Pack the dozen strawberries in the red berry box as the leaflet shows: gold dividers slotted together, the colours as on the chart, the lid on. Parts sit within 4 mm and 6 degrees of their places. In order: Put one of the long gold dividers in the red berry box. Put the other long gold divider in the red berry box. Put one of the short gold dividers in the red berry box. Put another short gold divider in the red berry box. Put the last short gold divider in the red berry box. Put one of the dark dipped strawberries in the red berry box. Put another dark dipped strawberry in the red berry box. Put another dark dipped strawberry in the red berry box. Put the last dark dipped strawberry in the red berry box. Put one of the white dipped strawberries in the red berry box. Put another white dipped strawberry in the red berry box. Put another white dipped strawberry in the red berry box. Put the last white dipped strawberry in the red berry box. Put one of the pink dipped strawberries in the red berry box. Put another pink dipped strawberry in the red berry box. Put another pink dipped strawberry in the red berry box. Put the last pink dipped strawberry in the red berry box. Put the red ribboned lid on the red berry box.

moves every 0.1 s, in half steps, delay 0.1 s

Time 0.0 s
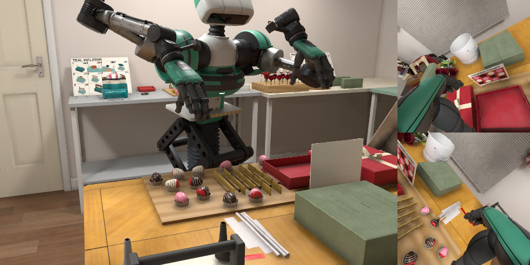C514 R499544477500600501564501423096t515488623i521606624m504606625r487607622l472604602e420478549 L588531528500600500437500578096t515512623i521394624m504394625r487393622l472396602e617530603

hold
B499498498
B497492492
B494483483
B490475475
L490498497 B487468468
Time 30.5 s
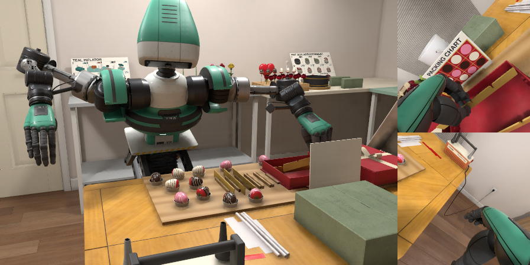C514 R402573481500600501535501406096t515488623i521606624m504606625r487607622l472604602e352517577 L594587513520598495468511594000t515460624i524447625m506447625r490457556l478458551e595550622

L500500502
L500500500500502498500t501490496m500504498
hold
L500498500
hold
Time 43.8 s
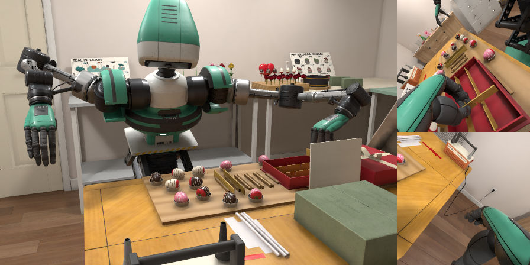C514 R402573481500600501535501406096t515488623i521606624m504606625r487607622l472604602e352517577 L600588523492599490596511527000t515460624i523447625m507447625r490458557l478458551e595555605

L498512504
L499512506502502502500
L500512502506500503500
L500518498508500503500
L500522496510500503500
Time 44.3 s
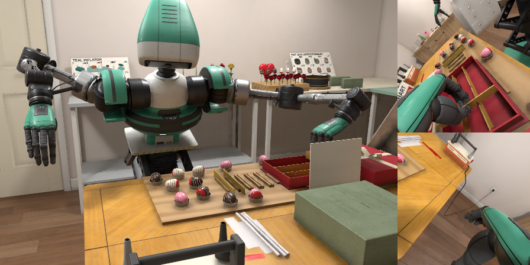C514 R402573481500600501535501406096t515488623i521606624m504606625r487607622l472604602e352517577 L600592524490599494596511527000t515460624i523447625m507447625r490458557l478458551e595556604

L502526498508500501500t500490497i499504499r500499499l500500499
L502526498
L502522500
hold
hold
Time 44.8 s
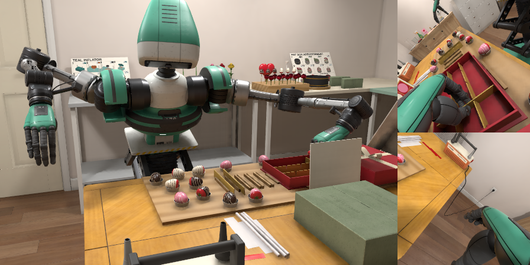C514 R402573481500600501535501406096t515488623i521606624m504606625r487607622l472604602e352517577 L600597523489599497595511528000t515460624i523447625m507447625r490457556l478458551e594558602

Lt500493497i500503498m499504498
L500500500t500497499i500501499m500501499
Lt500501500i500499500m500499500
Lt500501500i499499500m500499500
Lt500502500i500498500m500498500
L498496500t500502500i500497500m500497500
L498480500t500506500i500494500m500494500r500501501l500501501
L492462499m500494500r500501502
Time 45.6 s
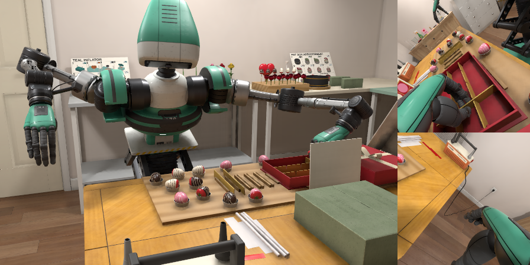C514 R402573481500600501535501406096t515488623i521606624m504606625r487607622l472604602e352517577 L600597523489599498595511528004t515463624i523443625m506444625r490457556l478458551e594557602

L457452486r500502506l500501504
L413452471r500501504l501502505e502486500
L380470460r500502504l501501506
L368486457500498500500r500502503
L360500456r500501503l501501502
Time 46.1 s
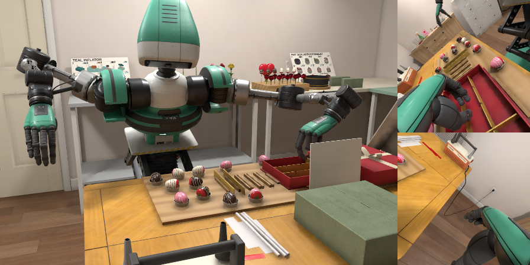C514 R402573481500600501535501406096t515488623i521606624m504606625r487607622l472604602e352517577 L582587518490599498596510528013t515467624i523439625m506439625r490460562l478461557e594556601

L360500454l500500502
L358500454498498500500r500500502l500500501e490508457
L358500454r500499502e485506447
L360500456500498500500e478508436
L368506457e474512434
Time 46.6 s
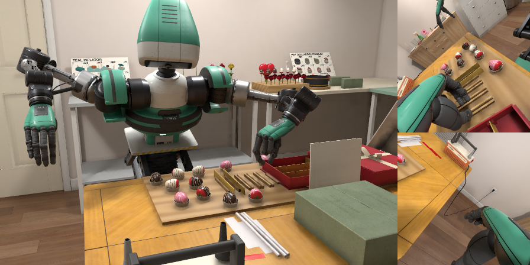C514 R402573481500600501535501406096t515488623i521606624m504606625r487607622l472604602e352517577 L547587506491600498595509529014t515467624i523439625m506439625r490460566l478461559e591558589

L399530466e478516452
L434550477498498500500
L469552491
L490540499
L500522500
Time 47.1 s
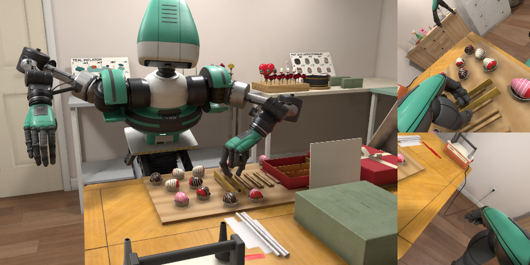C514 R402573481500600501535501406096t515488623i521606624m504606625r487607622l472604602e352517577 L528596500491600498595509530014t515467624i523439625m506439625r490460566l478461559e587563582

L500508500
hold
hold
hold
L500500500t500496500i500504500m500504500
hold
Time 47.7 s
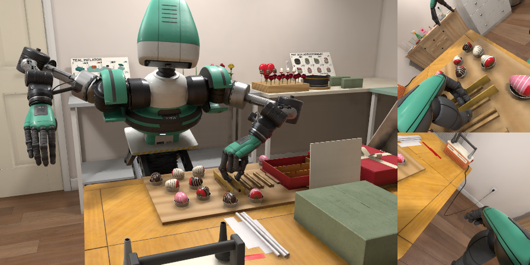C514 R402573481500600501535501406096t515488623i521606624m504606625r487607622l472604602e352517577 L528598500491600498595509530013t515467624i523439625m506439625r490460566l478461559e587563582

Lt500496500i500504500m500504500
Lt500496500i500504500m500504500
Lt500496500i500504500m500504500
Lt500496500i500504500m500504500
Lt500496500i500505500m500505500
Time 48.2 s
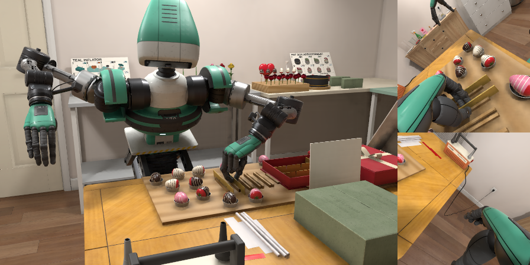C514 R402573481500600501535501406096t515488623i521606624m504606625r487607622l472604602e352517577 L528598500491600498595509530001t515461624i523446625m506445625r490460566l478461559e587563582

Lt500497499i500501500m500501500
Lt501493497i499502498m500502498r500500498l501500499
Lt501488495i499503497m499503497r500500497l501500497
Lt501489496i499504498r500500497
L498498500i499505499m499505498r500500497l501500497
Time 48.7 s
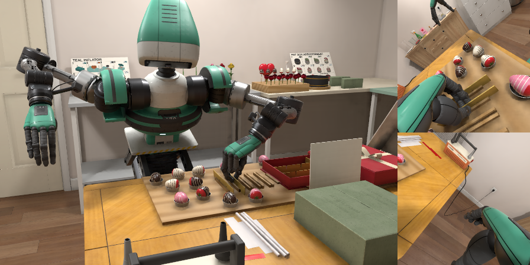C514 R402573481500600501535501406096t515488623i521606624m504606625r487607622l472604602e352517577 L528598500491600498595509530000t515460624i523446625m506446625r490460564l479461557e587563582

L498494500r500500497
L498488500i499505498r500500497l501499498
L500476500r500500497l500500498
L500462500
L516446505m500504498r500499497l500500498
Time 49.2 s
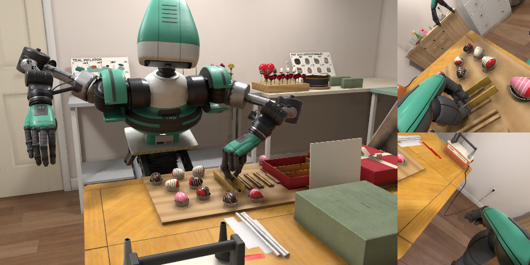C514 R402573481500600501535501406096t515488623i521606624m504606625r487607622l472604602e352517577 L528595500491600498595509530000t515460624i523447625m506447625r490460559l479460554e587562582

L543434514498500500500
L580442525e522474542
L611468537496500500500r499499499l500499499e527480562
L630492543496500500500e526486572
L636502547496500498500e522490570
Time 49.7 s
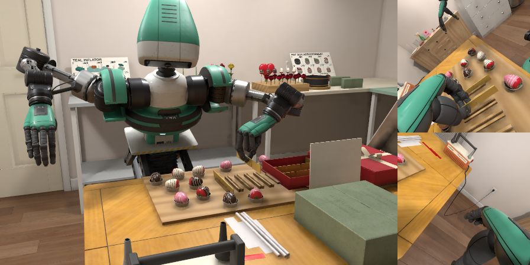C514 R402573481500600501535501406096t515488623i521606624m504606625r487607622l472604602e352517577 L545583506491599495595510530000t515460624i523447625m506447625r490459557l479460552e593557593

L636500545496500498500r500498499l500499499e515490561
L636500545e510490549
L626502542498502498500
L609506537498502498500
L581512527498500498500
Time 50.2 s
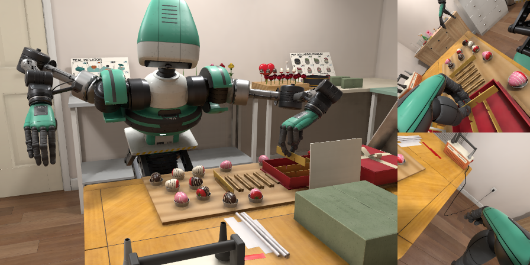C514 R402573481500600501535501406096t515488623i521606624m504606625r487607622l472604602e352517577 L578583516491599491595511529000t515460624i523447625m506447625r490457556l478458551e595555605

L550516516
L523516508
L506508503500500500500
L500502500
hold
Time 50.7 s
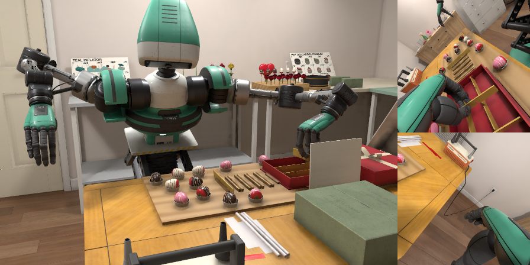C514 R402573481500600501535501406096t515488623i521606624m504606625r487607622l472604602e352517577 L588586520491599490595511529000t515460624i523447625m506447625r490457556l478458551e595555607

L500500500
hold
L498504500498500496500
L496508500
L498512500498500496500
L498514502
